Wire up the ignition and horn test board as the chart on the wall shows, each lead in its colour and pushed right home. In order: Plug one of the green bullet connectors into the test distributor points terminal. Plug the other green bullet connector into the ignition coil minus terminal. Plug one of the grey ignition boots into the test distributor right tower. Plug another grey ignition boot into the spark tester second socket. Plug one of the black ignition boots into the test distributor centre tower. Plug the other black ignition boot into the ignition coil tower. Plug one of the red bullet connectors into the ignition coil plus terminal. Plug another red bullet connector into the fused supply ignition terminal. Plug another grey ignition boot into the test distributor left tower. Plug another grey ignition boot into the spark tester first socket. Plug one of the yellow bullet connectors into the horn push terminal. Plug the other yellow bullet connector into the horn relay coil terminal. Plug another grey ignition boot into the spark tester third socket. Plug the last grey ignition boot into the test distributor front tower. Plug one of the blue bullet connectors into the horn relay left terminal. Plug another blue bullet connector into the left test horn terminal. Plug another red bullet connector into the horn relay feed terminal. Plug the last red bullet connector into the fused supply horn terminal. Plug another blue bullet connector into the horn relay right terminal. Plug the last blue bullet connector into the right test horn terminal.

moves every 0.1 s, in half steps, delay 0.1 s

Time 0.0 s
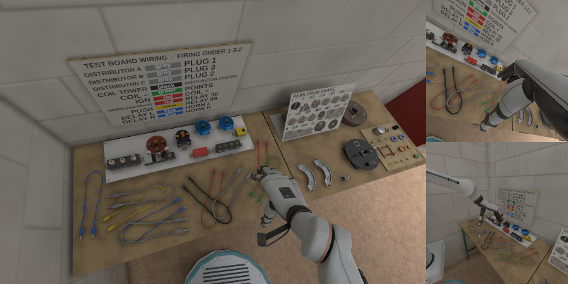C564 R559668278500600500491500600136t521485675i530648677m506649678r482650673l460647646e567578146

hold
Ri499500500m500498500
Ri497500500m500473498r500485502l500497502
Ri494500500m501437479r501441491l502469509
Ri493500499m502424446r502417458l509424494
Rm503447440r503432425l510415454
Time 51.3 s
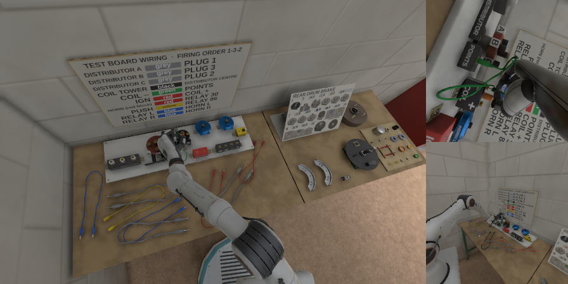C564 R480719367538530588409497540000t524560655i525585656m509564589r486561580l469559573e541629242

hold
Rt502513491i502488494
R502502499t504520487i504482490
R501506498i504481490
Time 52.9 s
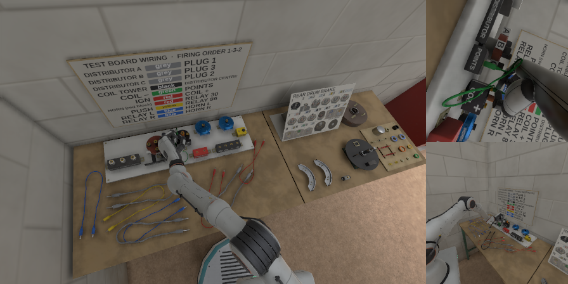C564 R480723367537530588409495540000t521561654i526586657m509564589r486561580l468559572e540632243

hold
R503508497499500498500t506518489i503480489l500500501
R502496499500500500500t505506495i501488494m500498506r500498505l502497503
R502494499t504491500i500497498m500500510r500498506l501498506
R503494497500500500500t503485502i499502500m500499513r500497511l501498507
R502492493495500504500t502485502m500497507l500499505
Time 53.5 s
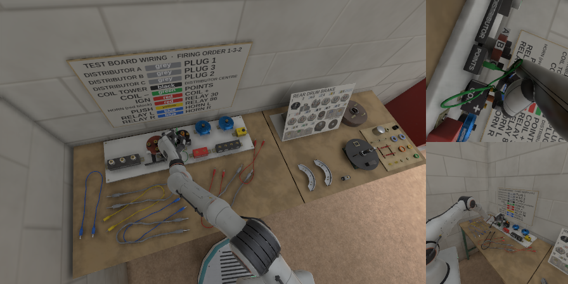C564 R479723367537530588409495540000t523559654i525585656m509563595r486559584l469557575e540631243

R498488486485500506500t500492500m500498505r500499506
R494484479476500511500t500498499m499500503r500500503l501500502
R490480472468500513500t500501499l501500502
R488474464465500516500l501500502
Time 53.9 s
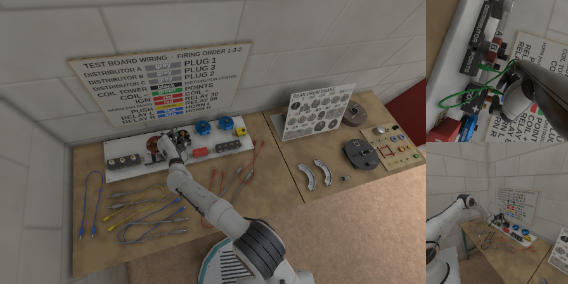C564 R479722365536540584409495541007t525545655i525587657m509561604r486557593l469556581e542626241

R483466455461500517500l500500503
R482466453470502513500
R482464459486502508500
R496470464496514509500
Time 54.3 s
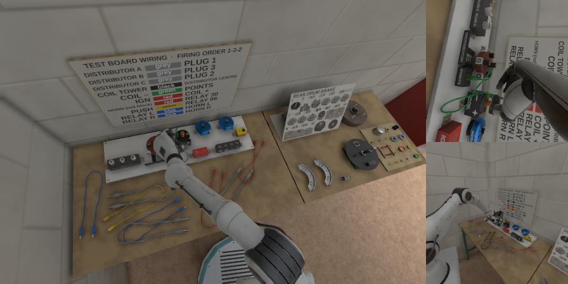C564 R475717355530563572409496542007t525546654i525588657m509561605r486557594l470556584e546615237

R515472466502534516500
R531484477506546521500
R545494489509550523500
R553506495509552523500
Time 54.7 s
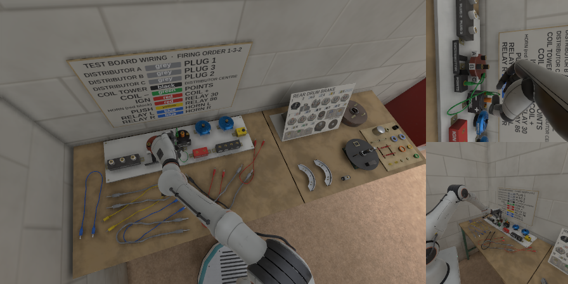C564 R477712348536567565421486559007t525546654i525588657m509561605r486557594l469556584e545612232

R555510495510552522500
R555510490512552521500
R558512485513552523500
R558514483513550523500
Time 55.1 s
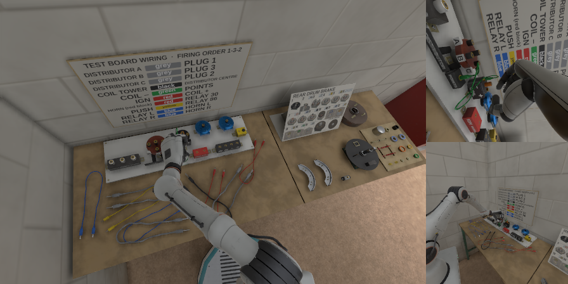C564 R489714347546571553453469582007t525546654i525588657m509561605r486557594l469556584e542615232

R560514483512550521500
R560514483512552521500
R562512482512552521500
R561514480512552521500
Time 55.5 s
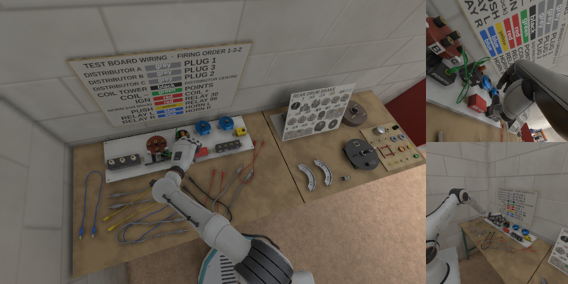C564 R501717343549576542493456590007t525546654i525588657m509561605r486557594l469556584e539618233

R561512480515552523500
R561514480514550521500
R563514482512550521500
R563512482512552521500
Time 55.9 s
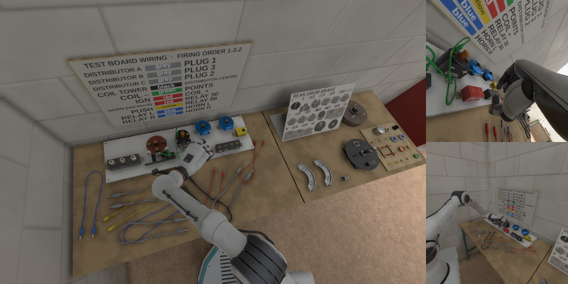C564 R513721339548582531533450580007t525546654i525588657m509561605r486557594l469556584e538622235

R562512482514552521500
R561514480514552521500
R561514480512552521500
R559514481512552520500
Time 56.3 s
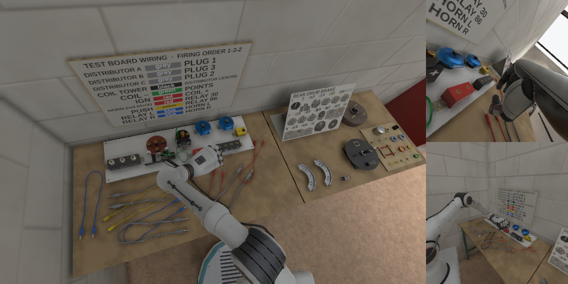C564 R526724335543588522568453556007t525546654i525588657m509561605r486557594l469556584e540625239

R559514481511554518500
R559514481511554518500i501499500
R558512483512552520500
R558512483512554520500i500499500
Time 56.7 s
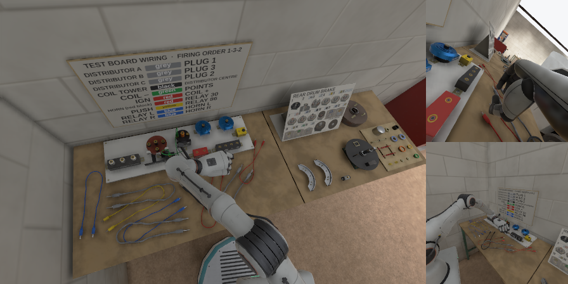C564 R538728331536592515590461521007t525546654i525588657m508561605r486557594l469556584e544627244

R558510483511554518500
R556510484511552518500
R556510484511552518500
R554516485509552516500
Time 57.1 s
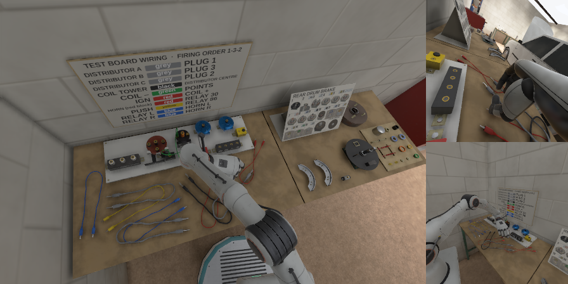C564 R549731327527596511595475480007t525546654i525587657m508561605r486557594l469556584e551627249

R552526485509552516500
R538536489508540512500
R521540494504522507500
R509532495501508502500
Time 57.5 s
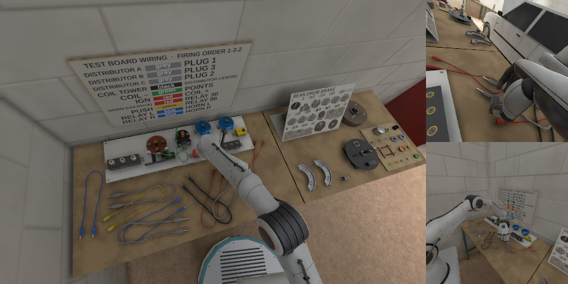C564 R558737325520597510583488446007t525546654i525588657m508561605r486557594l469556584e558627254

R503514497
hold
hold
hold
